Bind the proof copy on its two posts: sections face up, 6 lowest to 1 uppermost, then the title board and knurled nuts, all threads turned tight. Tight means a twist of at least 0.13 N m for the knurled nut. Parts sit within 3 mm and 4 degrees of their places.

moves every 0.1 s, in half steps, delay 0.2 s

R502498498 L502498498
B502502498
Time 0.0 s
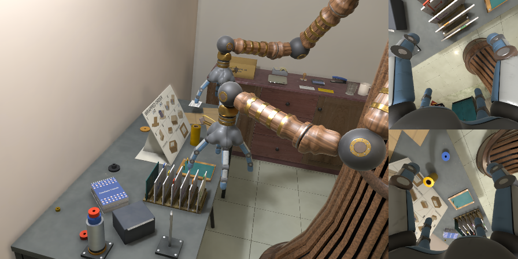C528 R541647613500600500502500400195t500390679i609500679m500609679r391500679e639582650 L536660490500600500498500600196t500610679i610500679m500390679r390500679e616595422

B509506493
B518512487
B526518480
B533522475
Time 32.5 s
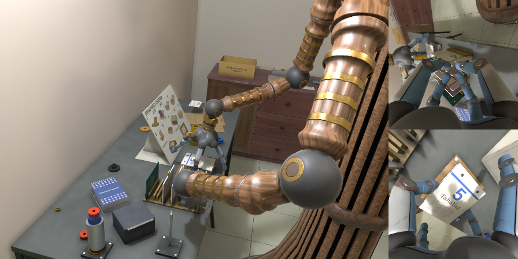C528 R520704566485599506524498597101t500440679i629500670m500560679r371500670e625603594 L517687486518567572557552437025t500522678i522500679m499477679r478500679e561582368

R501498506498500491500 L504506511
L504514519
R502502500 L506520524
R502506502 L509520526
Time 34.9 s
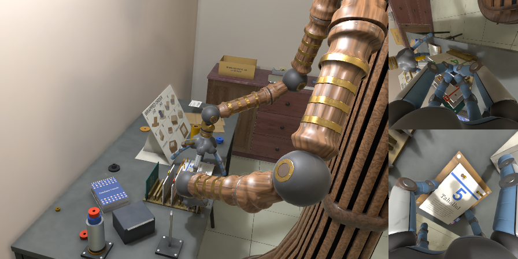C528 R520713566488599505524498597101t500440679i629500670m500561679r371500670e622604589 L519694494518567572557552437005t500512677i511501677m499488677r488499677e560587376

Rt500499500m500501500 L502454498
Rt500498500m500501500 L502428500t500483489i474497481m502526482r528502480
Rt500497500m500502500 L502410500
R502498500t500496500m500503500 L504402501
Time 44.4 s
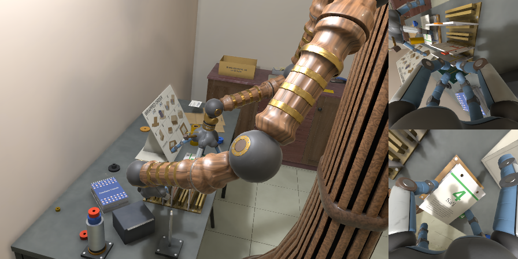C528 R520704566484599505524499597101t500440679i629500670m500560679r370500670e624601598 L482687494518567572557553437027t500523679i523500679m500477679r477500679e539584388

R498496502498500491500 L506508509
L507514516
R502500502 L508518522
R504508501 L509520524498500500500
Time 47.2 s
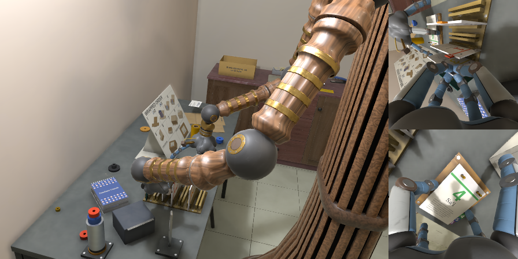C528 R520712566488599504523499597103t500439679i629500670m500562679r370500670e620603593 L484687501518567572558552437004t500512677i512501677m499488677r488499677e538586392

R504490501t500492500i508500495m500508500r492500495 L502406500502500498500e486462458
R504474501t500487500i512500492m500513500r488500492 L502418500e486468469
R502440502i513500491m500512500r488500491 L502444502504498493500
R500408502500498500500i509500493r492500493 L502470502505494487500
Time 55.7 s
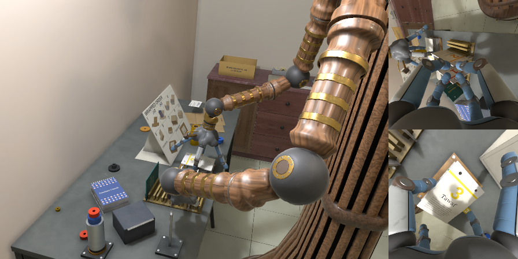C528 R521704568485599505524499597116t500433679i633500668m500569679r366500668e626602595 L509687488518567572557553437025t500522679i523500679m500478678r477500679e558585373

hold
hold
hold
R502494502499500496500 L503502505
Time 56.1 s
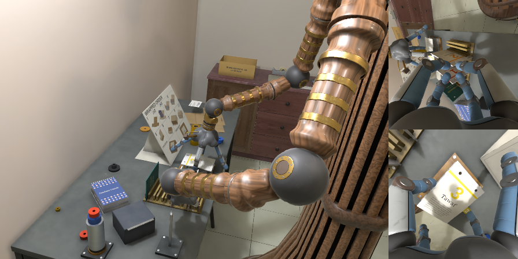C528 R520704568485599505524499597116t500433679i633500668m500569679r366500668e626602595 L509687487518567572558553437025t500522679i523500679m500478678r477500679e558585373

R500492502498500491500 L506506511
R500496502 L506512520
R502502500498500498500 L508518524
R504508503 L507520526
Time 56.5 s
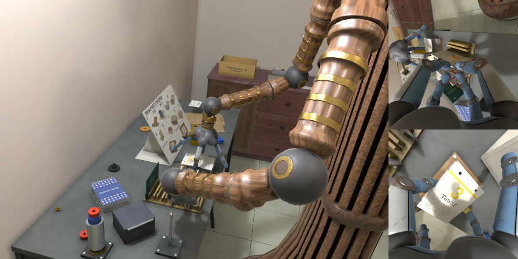C528 R520703568488599504524499597116t500433679i633500668m500569679r366500668e624603594 L509688489518567572558553437025t500522679i523500679m500478678r477500679e558585374

R504512501 L509520524t500497500i497500500m500502500r503500500
R502514500 L509516518t500495500i495500500m500504500r505500500
R502514500 L506510511t500495500i495500500r505500500
R502514500 L503504505t500495500i495500500m500505500r505500500
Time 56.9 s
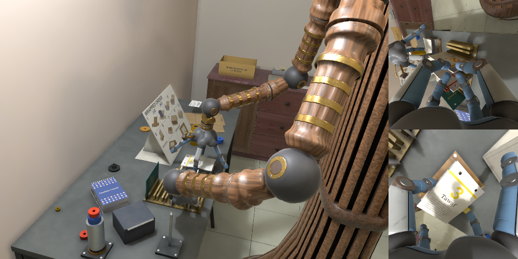C528 R520706568489599504524499597116t500433679i633500668m500569679r366500668e623603594 L510693494518567572558553437023t500521679i522500679m500478679r479500679e557588379

R502516498 Lt500495500i495500500m500505500r506500500
R502514498 L502498500t500495500i494500500m500505500r506500500
R502512500 Lt500499500m500505500r502500500
R502508500 Lt500493496i489500494m500510494r512500493
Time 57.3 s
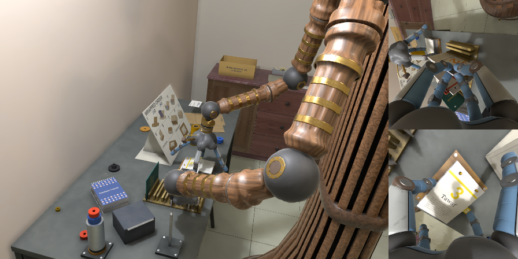C528 R520709568489599504524499597116t500433679i633500668m500569679r366500668e623603592 L511694495518567572558553437011t500515679i516500679m500484679r484500680e557589381

R502504500 Lt500486490i480500486m500520486r522501485
Lt500485490i479499485m500520486r522501485
Lt500487492i482499488m501518489r520501487
Lt500483489i476499483m501523484r525502482
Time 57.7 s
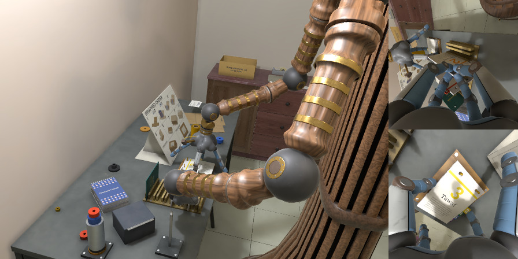C528 R520711568489599504524499597116t500433679i633500668m500569679r366500668e622604591 L510694496518567572558552437006t500512678i512501678m499487677r487499678e557589381

Lt500481488i474499481m501526482r528502480
Li473499481
Lm501526482
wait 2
Rt500502500m500498500r498500499 L502492500
Rt500501500m500499500r499500500 L502480500
Rt500499500m500501500 L502454500
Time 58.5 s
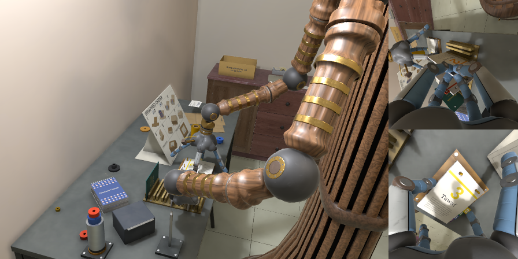C528 R520711568489599504524499597116t500433679i633500668m500569679r366500668e622604591 L511694496518567572558552437004t500512677i511501677m499488677r488499678e557589381

Rt500498500m500502500 L502428498r528504480e483466460
Rt500497500m500502500 L502410498
Rt500497500m500503500 L502404500
R502490500t500492500i506500496m500507500r494500495 L504408503
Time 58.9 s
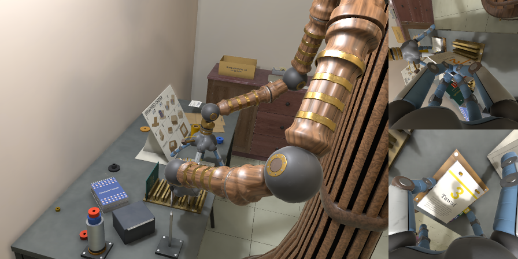C528 R520711568489599504524499597120t500431679i633500668m500571679r366500668e622604591 L510682495517567572558552437004t500512677i511501677m499488677r488499678e556585375

R502474500i510500493m500506500r493500494 L502418500
R502440500t500495500i510500492r495500496 L502444500503498494500
R502408500500498500500i507500494r495500496 L502470502505494487500
R504388501500488500500r495500496 L502488500507488477500
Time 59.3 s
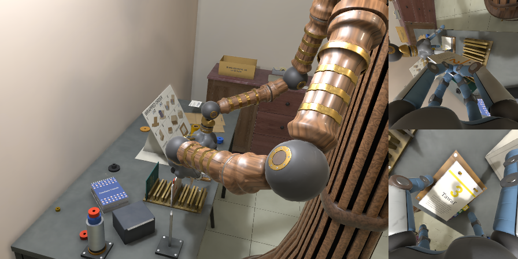C528 R520707568489599504524499597133t500424679i641500662m500577679r365500667e623603592 L510664495518567572558552437004t500512677i511501677m499488677r488499678e553576366

R502380500500472500500i505500496r495500496 L500498500509484467500
R502376502498446500500r495500496 L502502500513480456500
R501374504498422500500r495500496 L502502502514476450500
R501374504498406500500r495500496 L499502506514474448500t500481487i474498481m502526482r528505480e520532531
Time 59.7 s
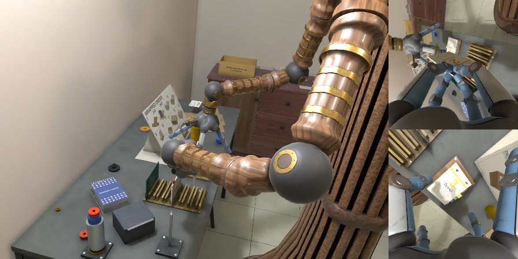C528 R521683568488599502509499600135t500423679i644500660m500577679r362500664e626599602 L511661495523559577573542446004t500512677i511501677m499488677r488499678e555578366

R500380502498400500500t500502500m500498500r495500495 L500502512513474445500
R500400502496398499500t500504500m500496500 L498504520513474445500
R498426500496396499500t500505500 L499504526515474446500
R495458493496396499500t500505500m500496500 L499504528515472446500
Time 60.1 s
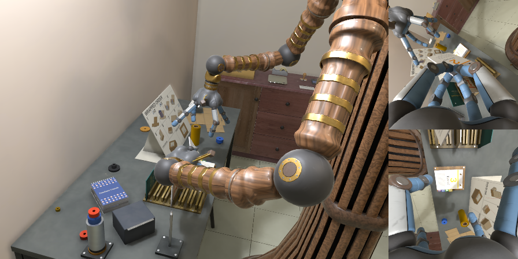C528 R521657568489599493442499582133t500424679i646500658m500577679r358500661e619585623 L510661498527540588593512466004t500512677i511501677m499488677r488499678e560585372

R489484482496396499500t500504500m500496500e411426550 L499504528513472445500
R474496458496398499500m500496500e387438523 L499504528513474445500
R460500433498400500500t500503499i498500502m500495499r496500497e367452494 L499502528515474446500
R453504417498404500500t500501500i499500500m500498500r495500495e361464471 L497502526514474450500r528506480
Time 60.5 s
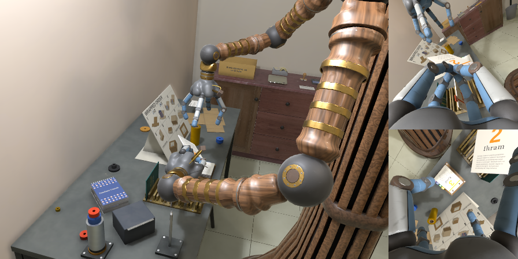C528 R519650565498599486401501516122t500430679i646500657m500572679r359500662e604568638 L509662504521520596595474485004t500512677i511501677m499488677r488499678e565593382

R450504413498410502500e364470455 L499502524511476453500
R452502413498428502500i501500499e382478446 L499502526510480461500
R459502421498446502500i503500497e402488440 L500502529509484467500
R470502443498470502500i503500497e436496455 L503500527507488477500
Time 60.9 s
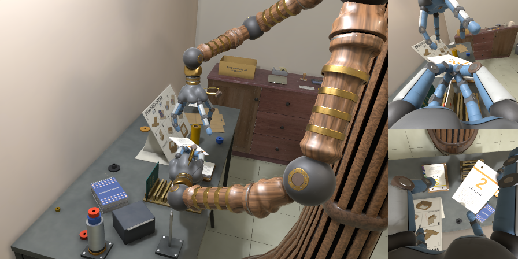C528 R508650548508599487414501448119t500431679i641500662m500569679r355500658e575559633 L507662510507505600581441497004t500512677i511501677m499488677r488499678e572599389

R486500469500488502500i505500496e469500473 L502500521502492488500
R496498489i503500497 L501498515501496496500
hold
Ri505500496 L502498502500500500500t499481487i474497482r528507480
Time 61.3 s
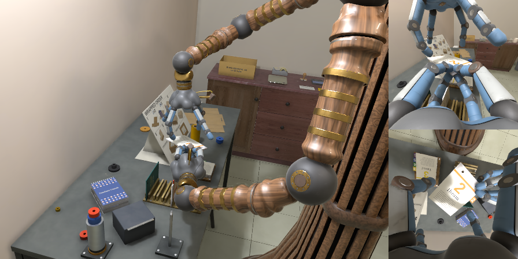C528 R503651537511599489427500432119t500431679i642500661m500569679r354500657e560557624 L507662516500500600571430500004t500512677i511501677m499488677r488499678e575601394

Ri503500497
hold
Ri505500496
Ri505500496
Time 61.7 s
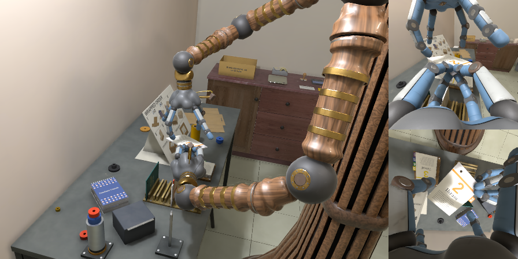C528 R503651537510599489426500432119t500431679i642500662m500569679r354500657e560557623 L507662516500500600571429500004t500512677i511501677m499488677r488499678e575601395

hold
Ri503500497
R504504501498500502500
R504510501493500503500 Lt499481487m503525482r528508479
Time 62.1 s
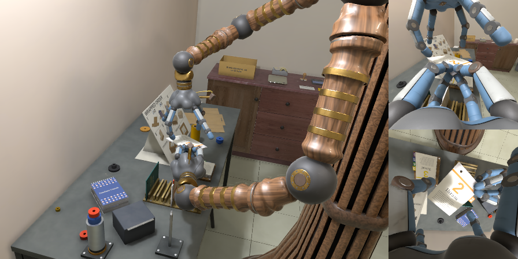C528 R503651537510599489426500432119t500431679i645500659m500569679r354500657e560557623 L506662516500500600571430501004t500512677i511501677m499488677r488499678e575601395

R506520499491500504500
R508528500489502504500
R509532498489502506500
R507532497489500506500t500502500m500498500
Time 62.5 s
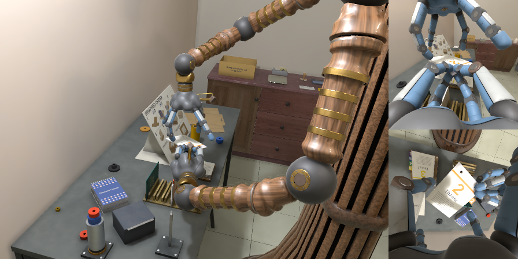C528 R503654537508598484426495433119t500431679i646500657m500569679r354500657e563559624 L506662516500500600571430501004t500512677i511501677m499488677r488499677e575601394

R505526495489500506500t500505500m500495500
R503518496491500504500t500505500
R504510499t500505500m500495500
Rt500505500m500495500
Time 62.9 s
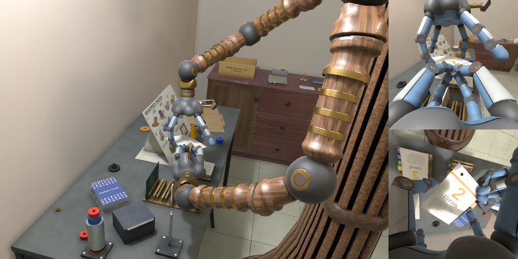C528 R504661536505597475426487434113t500434679i646500657m500567679r354500657e570564625 L507662516500500600571430501004t500512677i511501677m499488677r488499677e575601394

Rt500505500m500495500
Rt500505500m500494500
R502498498t500501500m500499500
Rt500504499i497500502m500494499r502500502
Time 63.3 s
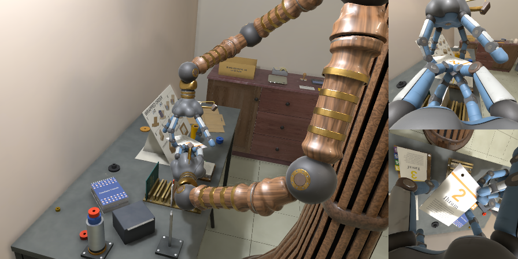C528 R504662536504597474426486434102t500440679i646500657m500562680r354500657e572566625 L506662516500500600571430501004t500512677i511501677m499488677r488499677e575601395

Ri493500506r504500504 Lt499480487i475497482m503525483r528509479
Rt500505499i492500506m500493499r506500505
Ri493500505r508500506
Ri493500505r508500506
Ri495500504r507500505
Ri496500503r506500504
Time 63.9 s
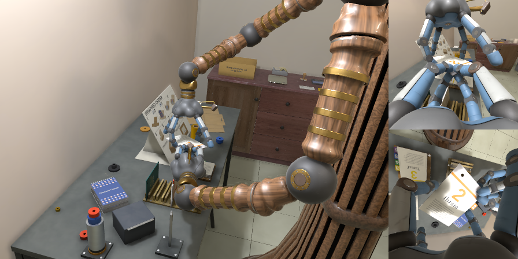C528 R504662536504597474426486434101t500440679i638500664m500561679r360500662e572566625 L506662516500500600571430500004t500512677i511501677m499488677r488500677e575601395

Ri495500504r506500504 Lt499483489i478497485m503521486r525507482
Lt500493496i490499495m501509495r511504494
Lt500501500i501500500m500499500r499500500
Lt500501500
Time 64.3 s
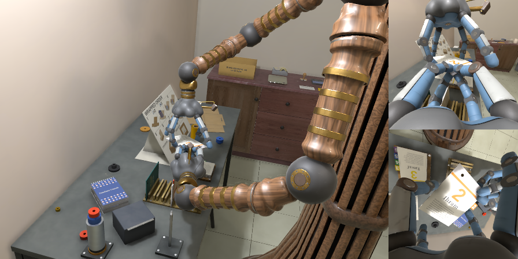C528 R504662536504597474426486434101t500440679i632500668m500561679r368500668e572566625 L506662516500500600571430500004t500512677i512501677m499488677r488500677e575601395

Lt500501499i501500499m500499499r499500499
Lt500502499i502499499m501498499r499501499
Li502499500m501498500r498501500
Lt500502500i502499500m501498500r498501500
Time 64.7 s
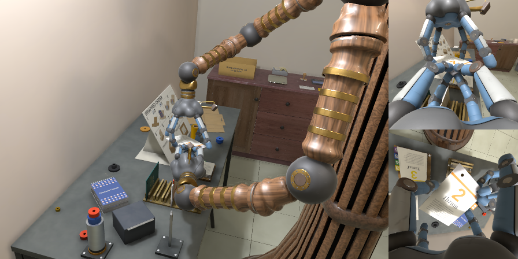C528 R504662536504597474426486434101t500440679i629500670m500561679r371500670e572566625 L506662516500500600571430500009t500514678i514502678m499486677r486499678e575601395

Lt500502500i503499500m500498500r497501500
R504498503 L502500498t500505501i506499501m500494501r493501501
R506498509500502500500 L503500496t500505501i506499501m500495502r494501501
R515498525500510500500 L502498488t500504501m501495502
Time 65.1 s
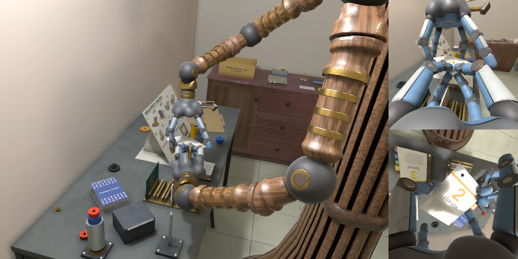C528 R504662536504597474426486434101t500440679i629500670m500561679r371500670e572566625 L506662516500500600571430500013t500516677i516501677m499484677r484499677e575601395

R526498542498524500500e545502529 L500498480i503500501
R537498558498548498500 L498500469498504508500t500501501
R543500570499572494500 L496502460497508516500
R545500572500588492500 L490506457492514529500t500501500e462484486
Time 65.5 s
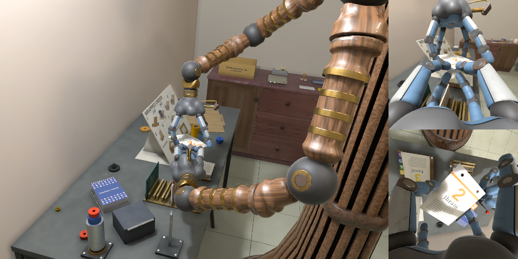C528 R507662541502596473421486441101t500440679i629500670m500561679r371500670e578566629 L506662514499500600571430501024t500522678i521500678m500478678r478500678e576601393

R543500570500592492500 L487508455490522543500e448478486
R539500563499594494500 L478512455488526551500e442478486
R534506554500598492500 L474516454485528556500e440476486
R525518538500600492500 L474518458484530560500e440472486
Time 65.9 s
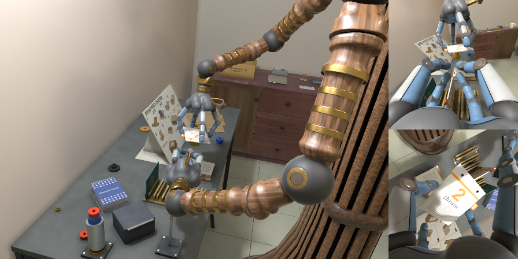C528 R515662556491596475401490498101t500440679i629500670m500561679r371500670e604573634 L504664505509507599584446496025t500523679i522500679m500478679r478500678e569598389

R515532519500602492500 L471522460484530560500e442472486
R507554504500602492500 L472528466486530560500e447474490
R505574497500602492500 L471530472486530562500e453474493
R503588494500600492500 L474534479484528562500e460476494
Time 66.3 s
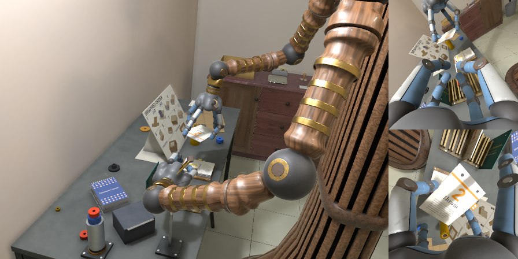C528 R520666566481597485426496567101t500440679i629500670m500561679r371500670e626586623 L499669495524525594597486480026t500523679i522500679m500478679r478500678e557592386

R501596494502596492500 L476538485484528560500e468482496
R503596494502582492500e486540416 L485542495484528560500e476486497
R503592496501560494500e467516469 L491542504484528560500
R504578499500536498500e462500505 L496532511486524552500
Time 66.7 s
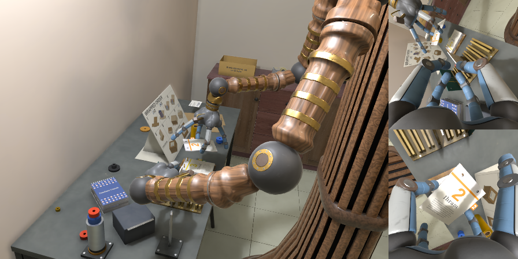C528 R520684566481598499493500600101t500440679i629500670m500561679r371500670e633601598 L493677490527547584587526458026t500523679i522500679m500478679r478500678e549588385

R504560501500516500500e468494518 L503524515488520540500
R504538503e477494516 L504514509493512527500
R504518501e487498506 L505506505495504513500
R504506499e494500501
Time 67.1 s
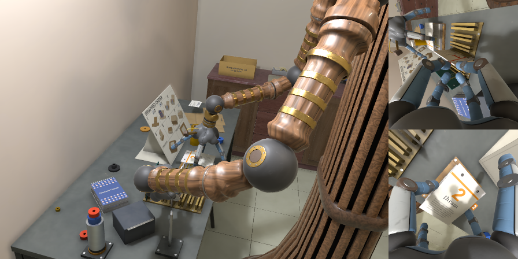C528 R520701566484599504525500597101t500440679i629500670m500561679r371500670e626602595 L491686491520564574562550440026t500523679i522500679m500478679r478500678e546586383

L504500499500500500500
hold
hold
L502498502
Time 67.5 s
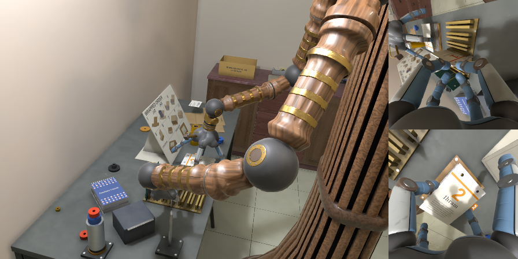C528 R520704566484599504524500597101t500440679i629500670m500561679r371500670e625602597 L491687492518567572558552437026t500523679i522500679m500478679r478500678e547586383

hold
R502498500
L502498500
L502498502
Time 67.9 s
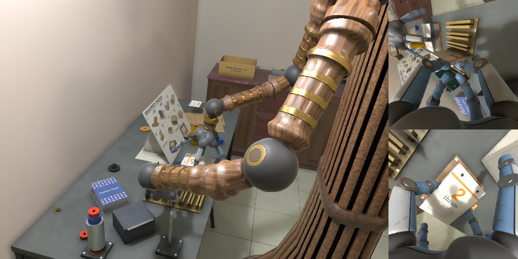C528 R520704566484599504524500597101t500440679i629500670m500561679r371500670e625602597 L491687492518567572558552437026t500523679i522500679m500478679r478500678e547586383

hold
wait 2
R502498502 L504502503
R504498503 L506506509
R504500503 L507512516500500502500
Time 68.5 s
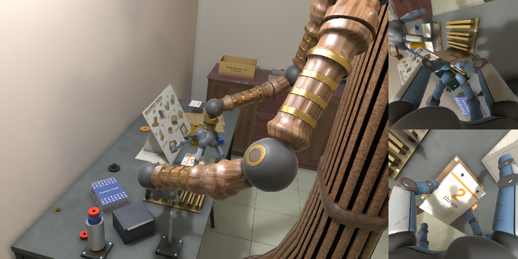C528 R520704566484599504524500597101t500440679i629500670m500561679r371500670e625602597 L491687492518567572558552437026t500523679i522500679m500478679r478500678e546586383

R502504502 L508518520
R502512500 L508520524
R502518498 L509520524t500498500i498500500m500502500r502500500
R502518500 L507516518t500496500i495500500m500504500r504500500
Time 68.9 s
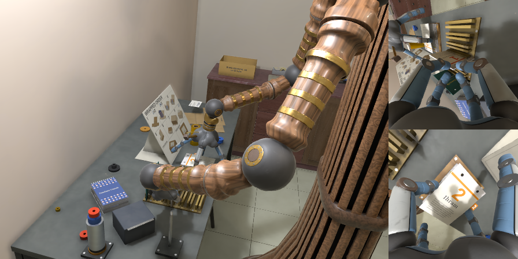C528 R520705566484599504524500597101t500440679i629500670m500561679r371500670e625602597 L492691496518567572557553437026t500523679i522500679m500478679r478500678e546587386

R502518500 L504508511t500496500m500505500
R502512498 L505502507t500495500i495500500m500505500r504500500
R502508498 Lt500496500i495500500m500505500r504500500
Lt500495500i495500500m500505500r504500500
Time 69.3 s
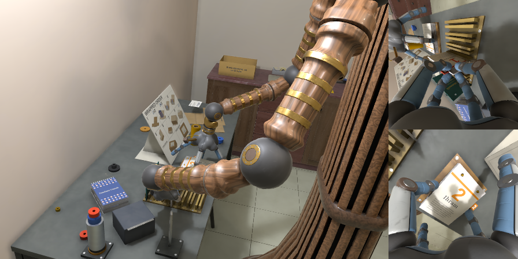C528 R520709566484599504524500597101t500440679i629500670m500561679r371500670e624602595 L493694500517567572557553437018t500519679i518500679m500481679r481500679e546590390

R502502500500500500500 Lt500495500i495500500m500505500r505500500
Lt500499500i498500499m500502499r501500500
Lt500493495i487500492m500513492r512500493
L502500500t500485489i476500483m500525483r523500484
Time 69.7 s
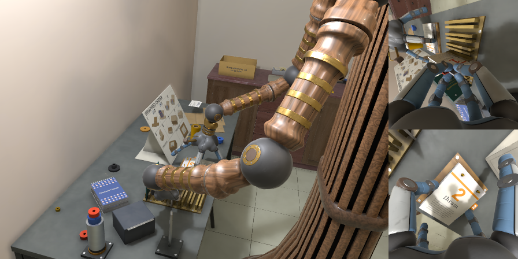C528 R520710566484599505524499597101t500440679i629500670m500561679r371500670e624602595 L493694500517567572557553437010t500514679i515500680m500485680r484500680e546590391

Lt500480486i470499478m500530478r529500479
Li472499480m501528480
Lt500482489
Lt500483489
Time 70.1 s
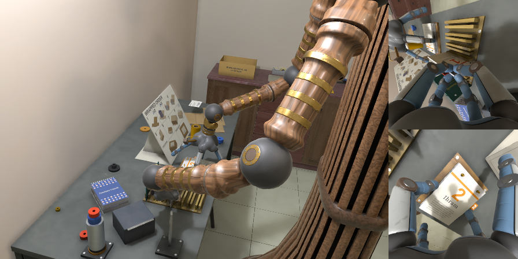C528 R520710566484599505524499597101t500440679i629500670m500561679r371500670e624602594 L493694500517567572557553437004t500512677i511501677m499488677r487500677e546590391

Li473498481
Lr526501482
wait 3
L500498498
hold
Lm502527480r527502481
hold
hold
Rt500502500m500497500 L504490501
Rt500501500m500499500 L504478501
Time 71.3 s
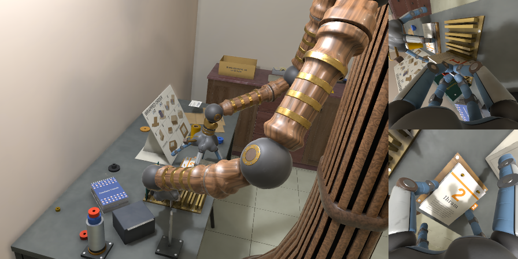C528 R520710566484599505524499597101t500440679i629500670m500561679r371500670e624602594 L493694499517567572557553437004t500512677i511501677m499488677r487500677e546590391

Rt500499500m500501500 L502454500i473497481m503527481
Rt500498500m500502500 L500428500e488470459
Rt500498500m500503500 L500410498e481462451
R502498500t500497500m500504500 L502404498e483460454
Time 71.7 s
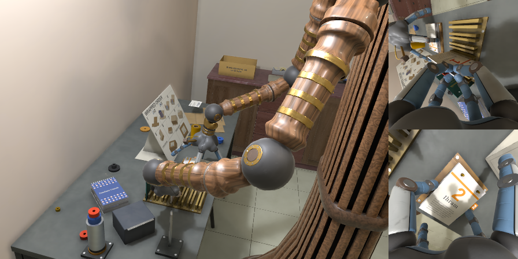C528 R520710566484599505524499597103t500439679i629500670m500561679r371500670e624603594 L493687500517567572558553437004t500512677i512501677m499488677r487500677e546588387

R502490500t500493500i507500495m500510500r493500496 L502408500e485464460
R502476500i511500492m499510500r489500492 L504418503502500498500e488470469
R502444500i513500490m499505500r488500491 L502444500503498494500r526503481
R502410500500498500500i510500492m499500500r491500493 L502470500505496487500
